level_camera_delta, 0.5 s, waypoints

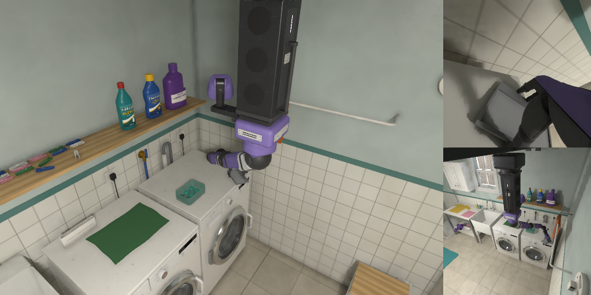R 108 1162 1579, 3 100 2, 95 -4 30, 93, tips 2 -9 118, 21 98 121, 4 116 117, -12 94 120, -28 112 91. Base. Camera 2027, 0 51 86, 100 0 0

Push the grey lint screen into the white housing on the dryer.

R505504495499504501492t497505500i499498501m500500500r497509498l500500500
